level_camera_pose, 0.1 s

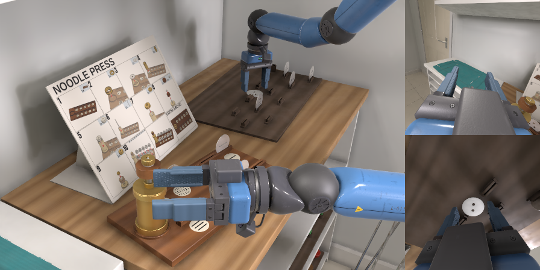R 188 633 1433, 0 100 0, 92 0 40, 68. L -54 402 525, -100 0 -7, -7 0 100, 64. Base. Camera 670, 1 50 86, 100 -1 0
R547658608500600500592500540068 L487601381400500493493500600064 B500500500

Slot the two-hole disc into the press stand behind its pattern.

R547660609500600500592500539068
